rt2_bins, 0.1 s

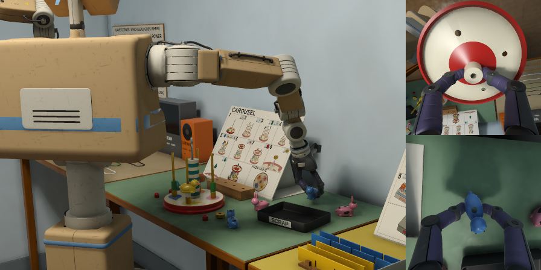R 470 -557 819, 28 -21 -94, -61 -79 0, 21, tips 0 -18 145, 0 20 146. L 383 316 1126, 0 0 -100, 76 66 0, 22, tips 0 19 146, 0 -19 145. Base. Camera -1337 -720 1356, 94 27 -18, 27 -96 -3

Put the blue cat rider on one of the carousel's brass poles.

0 127 133 143 128 129 131 242 128 128 128 128 128 128 128 128 128 128 128 128 241 128 128 128 128 128 128 128 128 128
